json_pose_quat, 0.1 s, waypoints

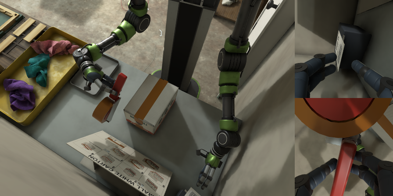R 520 -155 312, 25 95 -21, -67 1 -74, 17, tips 0 -18 145, 12 20 147, -12 13 145. L 707 304 78, 96 -19 -20, -21 -4 -98, 26, tips 0 22 146, 12 -21 146, -12 -21 146. Base. Camera 838 112 1062, -40 -16 -90, -36 93 -1
{"right": {"position": [0.520, -0.155, 0.312], "rotation": [0.611, -0.691, 0.359, 0.139], "gripper": 0.017, "thumb": [0.000, -0.018, 0.145], "index": [0.012, 0.020, 0.147], "middle": [-0.012, 0.013, 0.145]}, "left": {"position": [0.707, 0.304, 0.078], "rotation": [0.381, -0.515, 0.577, -0.506], "gripper": 0.026, "thumb": [0.000, 0.022, 0.146], "index": [0.012, -0.021, 0.146], "middle": [-0.012, -0.021, 0.146]}, "base": [0.000, 0.000, 0.000]}

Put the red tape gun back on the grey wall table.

{"right": {"position": [0.574, -0.222, 0.276], "rotation": [0.566, -0.667, 0.443, 0.197], "gripper": 0.002, "thumb": [0.000, 0.010, 0.132], "index": [0.012, -0.013, 0.131], "middle": [-0.012, -0.013, 0.131]}, "left": {"position": [0.714, 0.310, 0.075], "rotation": [0.405, -0.488, 0.593, -0.496], "gripper": 0.025}}
